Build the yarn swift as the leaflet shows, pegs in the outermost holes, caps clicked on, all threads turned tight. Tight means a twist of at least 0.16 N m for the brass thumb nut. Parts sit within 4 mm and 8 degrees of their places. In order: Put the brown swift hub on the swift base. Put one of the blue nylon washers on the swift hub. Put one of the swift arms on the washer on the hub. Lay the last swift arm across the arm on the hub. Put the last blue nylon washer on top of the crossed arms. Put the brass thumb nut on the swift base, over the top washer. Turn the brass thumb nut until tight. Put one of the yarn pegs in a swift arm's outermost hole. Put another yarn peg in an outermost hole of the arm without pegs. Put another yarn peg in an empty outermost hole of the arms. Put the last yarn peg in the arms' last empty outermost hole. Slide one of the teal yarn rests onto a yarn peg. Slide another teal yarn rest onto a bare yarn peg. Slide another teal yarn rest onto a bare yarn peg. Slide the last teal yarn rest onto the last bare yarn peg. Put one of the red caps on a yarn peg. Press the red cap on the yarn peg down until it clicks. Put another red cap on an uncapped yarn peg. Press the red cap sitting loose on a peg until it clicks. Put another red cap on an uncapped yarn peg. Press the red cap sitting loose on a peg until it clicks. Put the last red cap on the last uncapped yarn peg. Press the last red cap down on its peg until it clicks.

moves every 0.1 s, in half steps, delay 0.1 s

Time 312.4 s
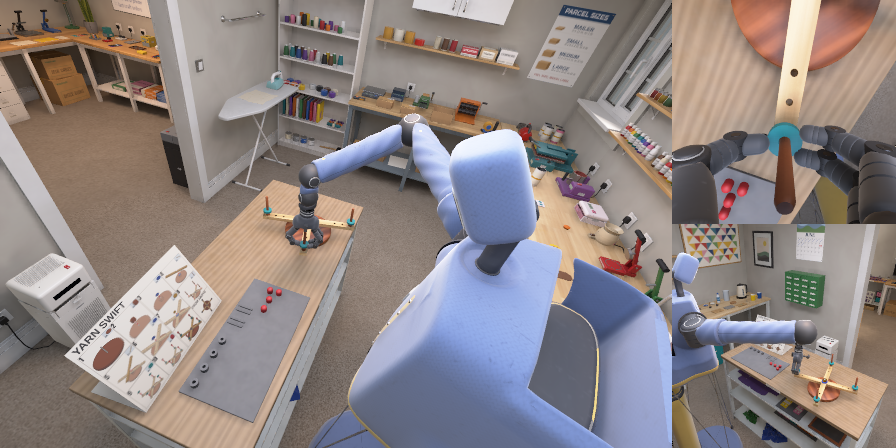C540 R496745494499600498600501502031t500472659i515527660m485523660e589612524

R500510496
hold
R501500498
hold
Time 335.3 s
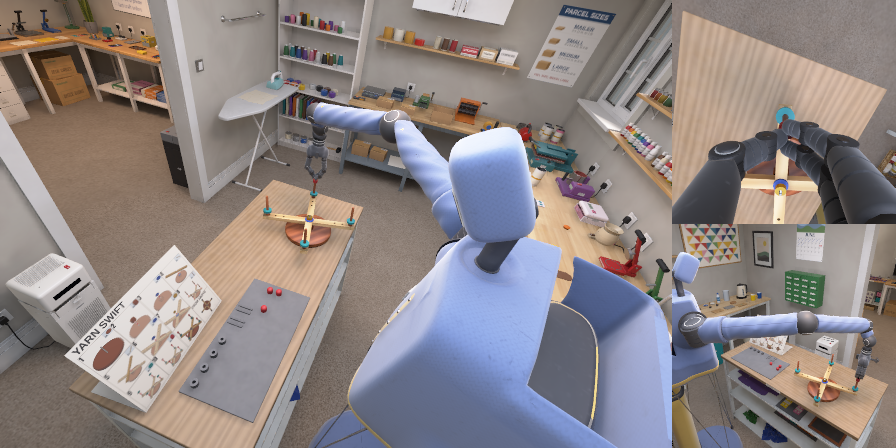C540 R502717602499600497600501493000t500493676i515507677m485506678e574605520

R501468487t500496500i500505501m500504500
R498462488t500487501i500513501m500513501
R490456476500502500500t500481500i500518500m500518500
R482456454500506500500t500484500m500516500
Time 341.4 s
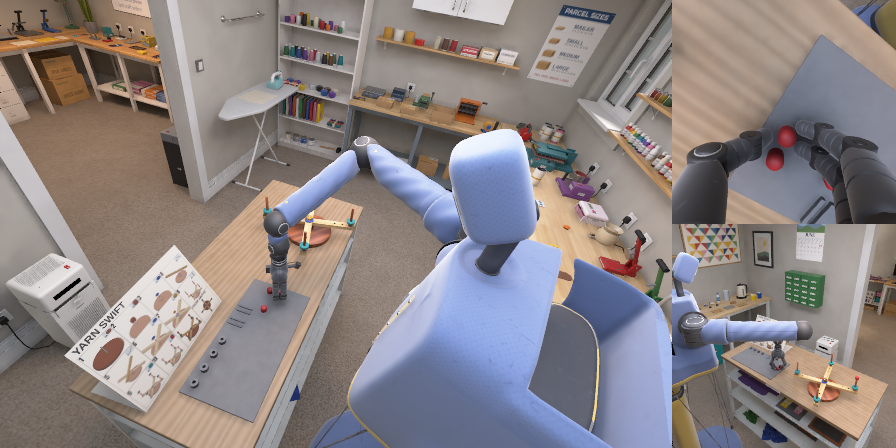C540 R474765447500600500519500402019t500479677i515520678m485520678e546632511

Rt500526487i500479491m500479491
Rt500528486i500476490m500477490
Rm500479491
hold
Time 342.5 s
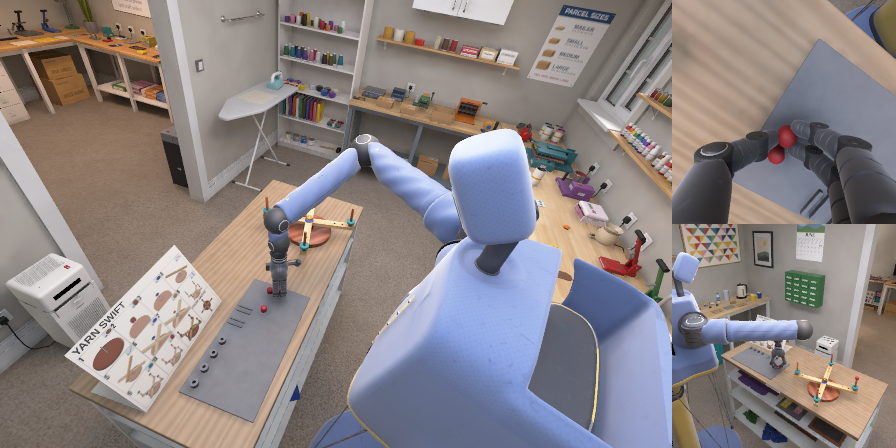C540 R473759448500600500519500402011t500483675i515518677m485515676e547629512

R486432548500504500500e526454511
R477434571500506500500e530452512
R474444582499506497500e530462512
R473454586499506497500e528474512
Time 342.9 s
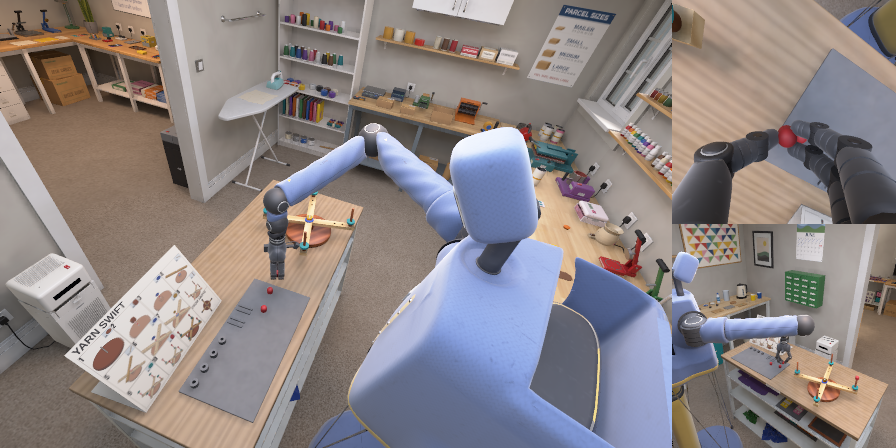C540 R470747460500600499516499401011t500483675i515518677m485515676e552620514

R472458588500506500500e523476507
R472458588500508500500
R472458588500508500500
R469456589500508500500
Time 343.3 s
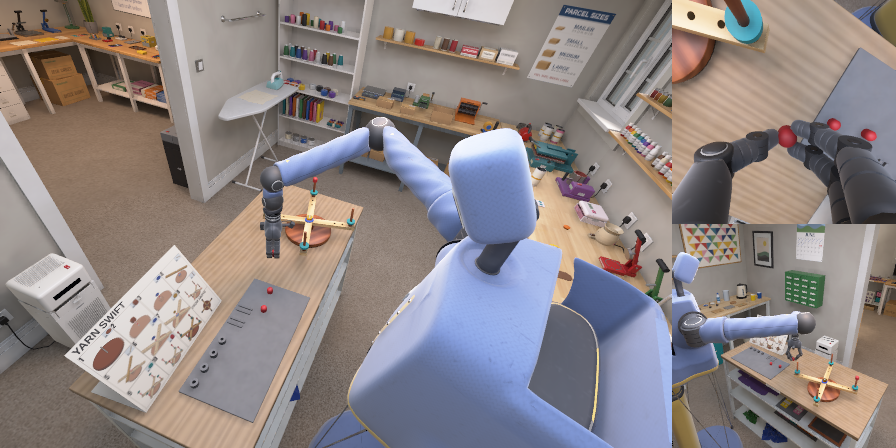C540 R462737483500600497510497401011t500483675i515518677m485515676e558613516

R472458588500508500500
R472458588500508500500e492464492
R475460587500506500500e484450487
R472456588502506501500e479466487
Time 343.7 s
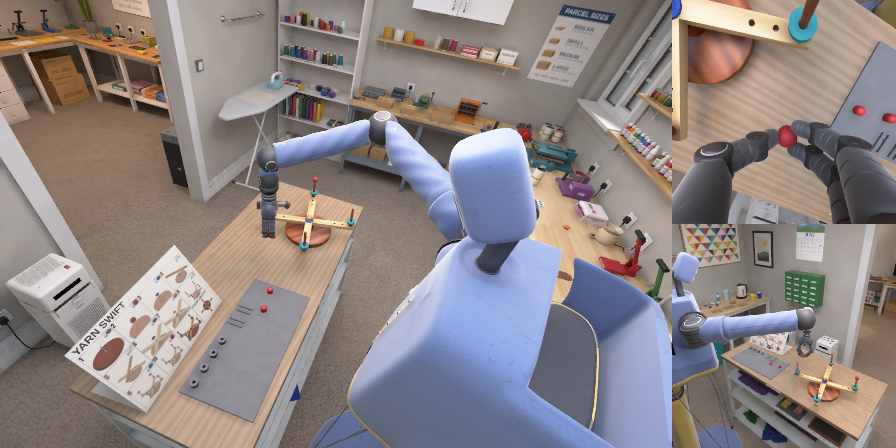C540 R457729500500600496505496400011t500483675i515518677m485515676e558609515

R471456590502508501500e479484489
R472458588500508500500e473490487
R474458589500508500500e468492484
R472458588502506501500t500525487i500476489e460494481
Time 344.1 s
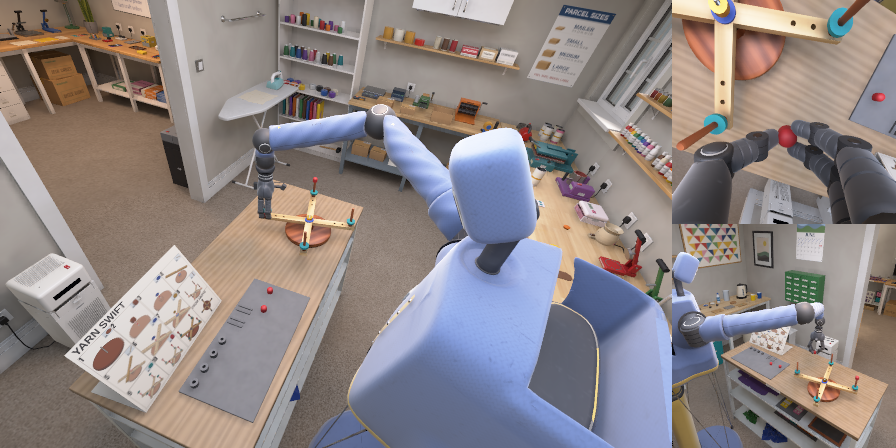C540 R449719523500600495499495400011t500483675i515518677m485515676e553602512

R471458585502506501500
R473460582500506500500
R477468577500506500500
R477478571503504499500
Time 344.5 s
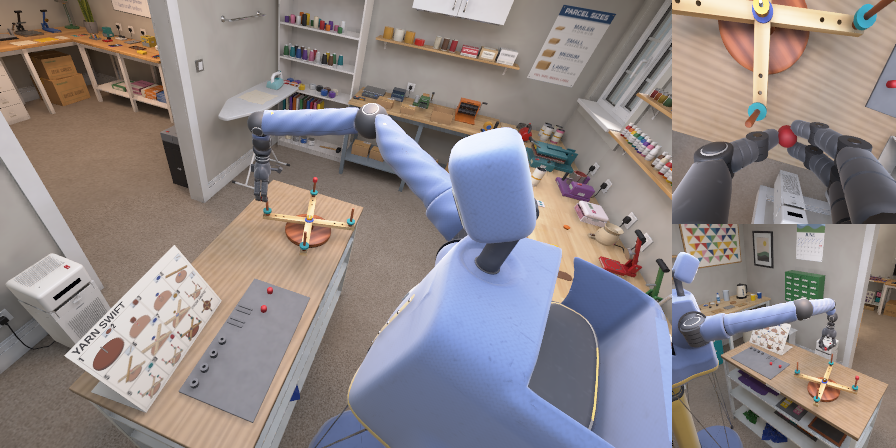C540 R443711542500600493494493400011t500483675i515518677m485515676e543601506

R482492558
R485508541502502501500
R492518525502502501500
R498518510
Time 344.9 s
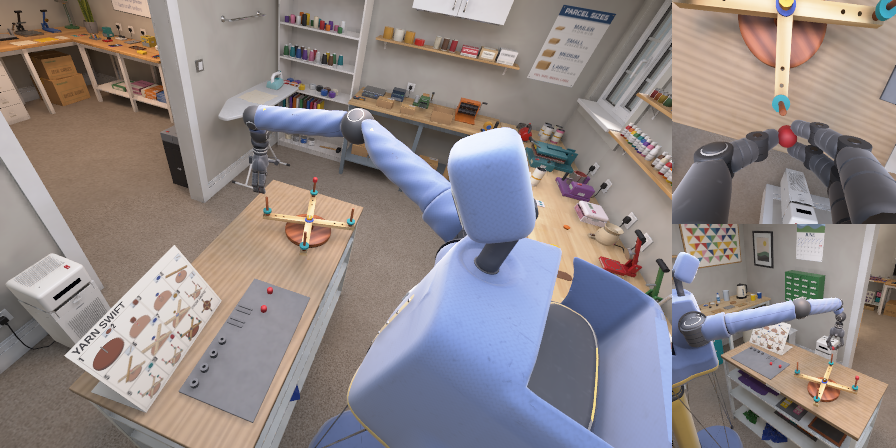C540 R439713552500600494493494400011t500483675i515518677m485515676e533605501

R502514501
R502508496
hold
R502498496502500501500
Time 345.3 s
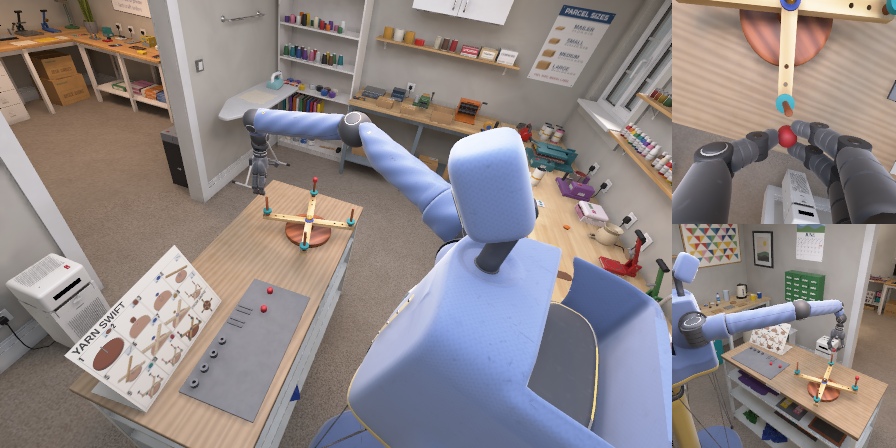C540 R439715553500600494493494400011t500483675i515518677m485515676e532607501

hold
hold
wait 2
R503496493
hold
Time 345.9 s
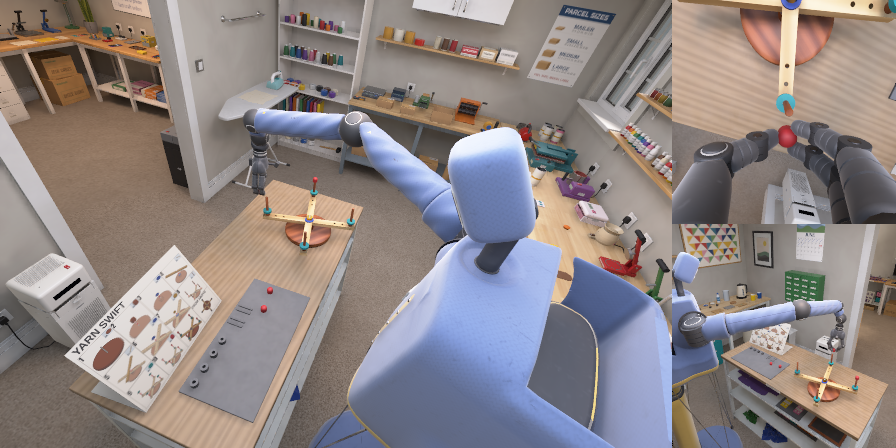C540 R439715553500600495493495400011t500483675i515518677m485515676e533607502

hold
hold
hold
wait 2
R504498495
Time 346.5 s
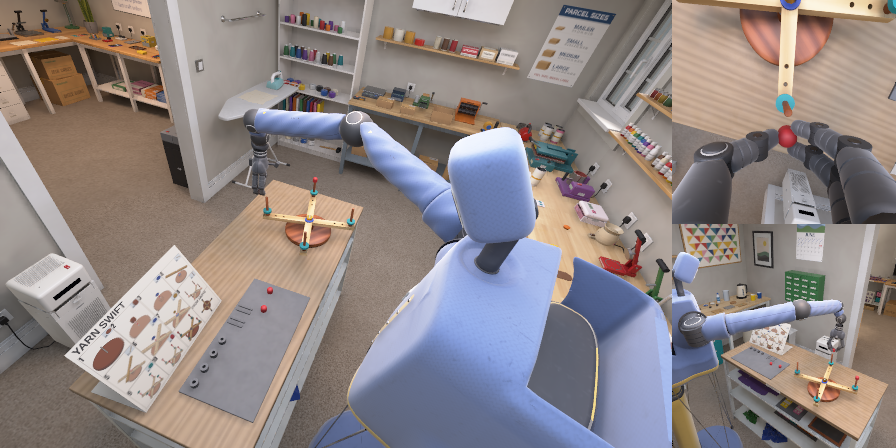C540 R439715553500600495493495400011t500483675i515518677m485515676e533607502

R509498495501500498500
R514502493500500496500
R519506491500500496500
R522508490502500496500
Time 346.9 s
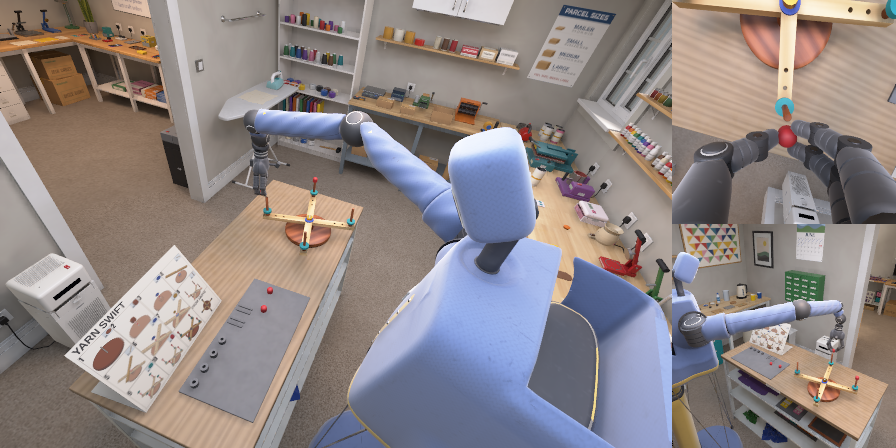C540 R442717552502600495493495400011t500483675i515518677m485515676e534607502

R521506491502500494500
R516504492t500525488i500475488
R509502493
R504500495
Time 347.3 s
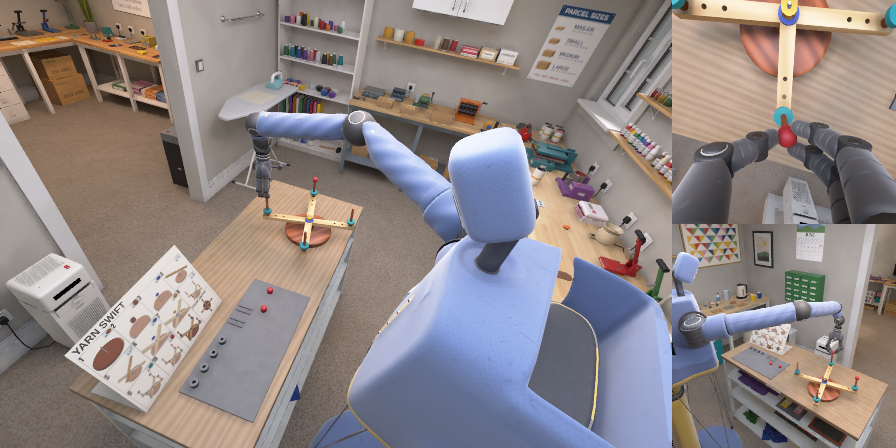C540 R445718552504600496493496400011t500483675i515518677m485515676e536607503

R502502496
R502504496
R504506495t500524489i500476489m500482493
R504506495t500522490i500477490m500484494
